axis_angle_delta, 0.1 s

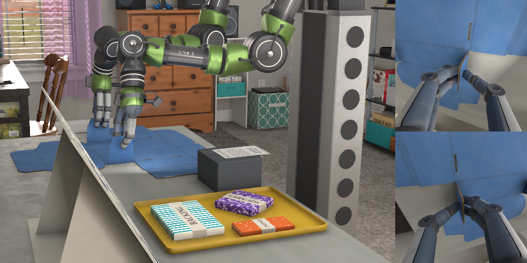R 580 -131 59, 14 25 -96, -3 97 25, 0, tips 0 -8 145, 12 7 147, -12 7 147. L 584 103 60, 13 -25 -96, 4 97 -24, 0, tips 0 10 146, 12 -6 147, -12 -6 148. Base. Camera 1028 1551 454, -40 -88 -24, -91 41 1

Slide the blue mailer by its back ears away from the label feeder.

right position: 0.2 0.0 0.0; rotation: 0.62 -0.70 0.35 0.2; thumb: 0.0 3.2 -2.2; index: 0.0 -2.4 -1.4; middle: 0.0 -2.4 -1.4
left position: 0.1 0.0 -0.1; thumb: 0.0 -3.2 -2.3; index: 0.0 2.3 -1.5; middle: 0.0 2.6 -1.7
base: 0.0 0.0 0.0
